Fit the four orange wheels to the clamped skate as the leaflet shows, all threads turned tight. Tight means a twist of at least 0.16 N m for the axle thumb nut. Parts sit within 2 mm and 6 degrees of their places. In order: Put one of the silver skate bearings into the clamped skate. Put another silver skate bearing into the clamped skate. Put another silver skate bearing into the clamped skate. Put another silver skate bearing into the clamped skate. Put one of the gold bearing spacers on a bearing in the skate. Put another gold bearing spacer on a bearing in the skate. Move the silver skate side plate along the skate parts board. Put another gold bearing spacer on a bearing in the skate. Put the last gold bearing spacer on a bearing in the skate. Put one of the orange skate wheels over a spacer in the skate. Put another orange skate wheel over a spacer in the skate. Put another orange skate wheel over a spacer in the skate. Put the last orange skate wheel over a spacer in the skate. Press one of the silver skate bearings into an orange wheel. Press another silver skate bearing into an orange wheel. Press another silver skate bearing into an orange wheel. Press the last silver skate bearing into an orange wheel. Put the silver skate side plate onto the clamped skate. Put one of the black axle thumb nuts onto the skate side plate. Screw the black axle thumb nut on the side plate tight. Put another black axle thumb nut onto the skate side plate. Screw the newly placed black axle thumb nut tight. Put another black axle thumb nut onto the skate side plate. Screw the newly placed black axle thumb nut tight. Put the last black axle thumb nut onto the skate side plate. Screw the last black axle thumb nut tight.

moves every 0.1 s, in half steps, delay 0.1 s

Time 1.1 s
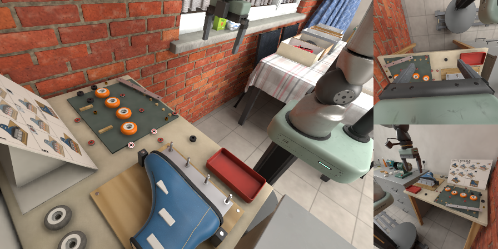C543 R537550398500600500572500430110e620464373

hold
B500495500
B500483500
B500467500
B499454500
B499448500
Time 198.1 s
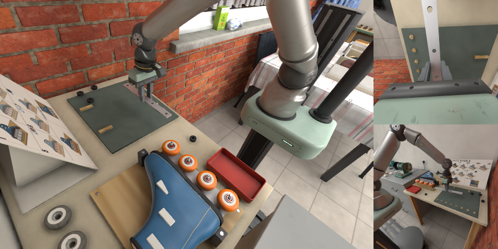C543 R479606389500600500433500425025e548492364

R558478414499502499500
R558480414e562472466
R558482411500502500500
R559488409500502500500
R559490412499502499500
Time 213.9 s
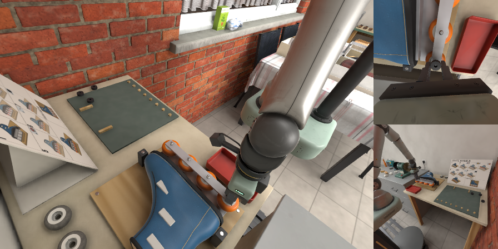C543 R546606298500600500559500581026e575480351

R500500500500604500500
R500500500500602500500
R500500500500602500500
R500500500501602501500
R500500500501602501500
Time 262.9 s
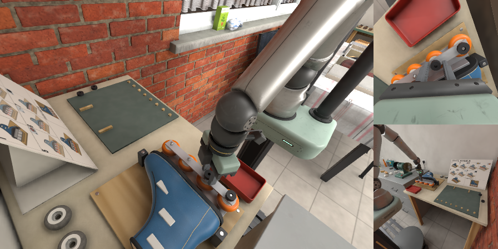C543 R533607312500600500537500407035e581480347

R501500501500398500500
R500500500500396500500
R500500500500396500500
R500500500500398500500
R500500500500398500500
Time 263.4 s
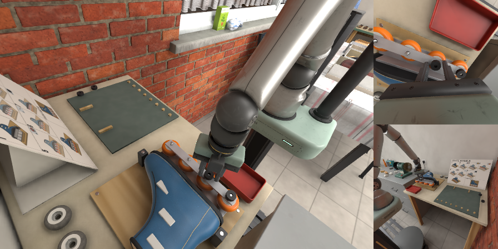C543 R533607312500600500598500479035e575479353

R500500500500398500500
R500500500500398500500
R500500500500398500500
R500500500500398500500
R500500500500398500500
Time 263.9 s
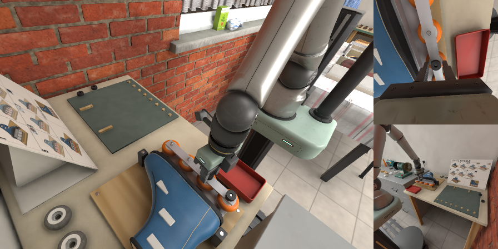C543 R533607312500600500572500569035e569480359

R500500500500398500500e480504517
R500500500500398500500
R500500500500398500500
R499500501501398499500
R500500500500398500500
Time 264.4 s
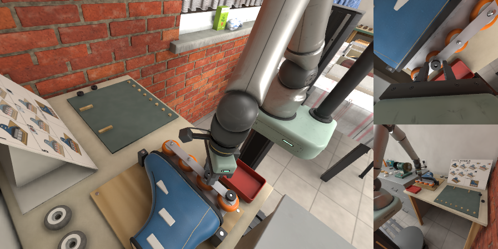C543 R533607312500600500483500599035e563481365

R500500500500400500500
R501500501500412500500
R500500500500432500500
R500500500500462500500
hold
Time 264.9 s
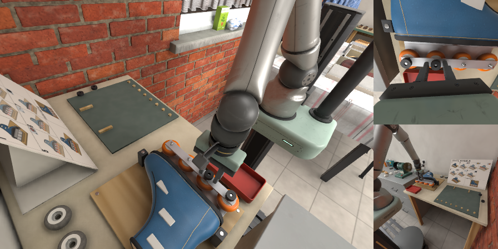C543 R533607312499600500418499557035e556483370

hold
R500500500500528500487
R500500500500558500500
R500500500500580500500
R500500500500596500500
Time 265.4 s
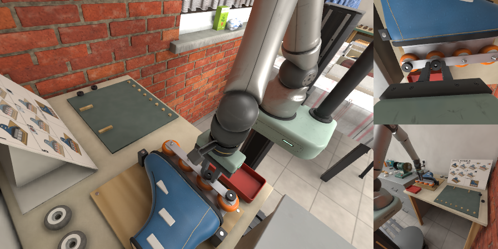C543 R533607312500600500436500577026e557483369

R500500500500602500500
R500500500500602500500
R500500500500602500500
R500500500500604500500
R500500500500604500500
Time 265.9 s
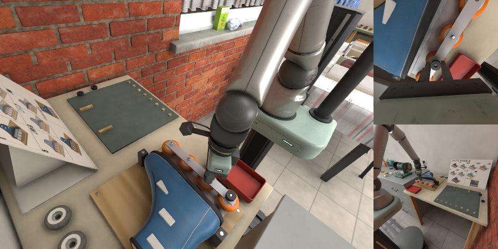C543 R533607312500600500527500596026e564481363

R500500500500602500500
R500500500500602500500
R500500500500602500500
R500500500501602501500
R500500500501604501500
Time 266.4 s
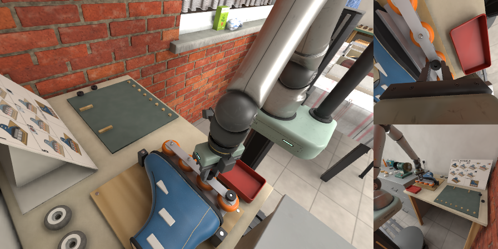C543 R533607312500600500595500532026e570480358

R500500500500604500500
R500500500499602501500
R500500500499602501500
R500498500500602500500
R500498500500602500500
